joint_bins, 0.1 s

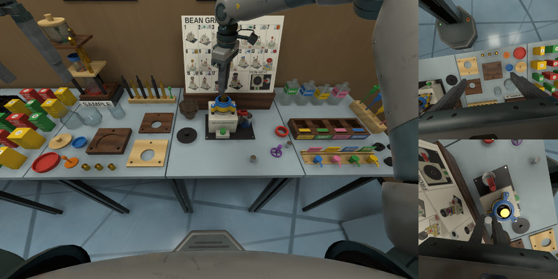R joints 119 9 -130 74 -50 69 167, 700 -65 169, 0 0 -100, -86 51 0, 21. L joints 130 64 -99 107 -64 111 -133, 479 408 351, 0 0 -100, 0 100 0, 128. Torso joints 677. Base. Camera 131 1 545, 61 -1 -79, -1 -100 0

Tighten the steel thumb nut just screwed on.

128 128 128 128 128 128 128 19 128 128 128 128 128 128 128 255 128 128 128 128
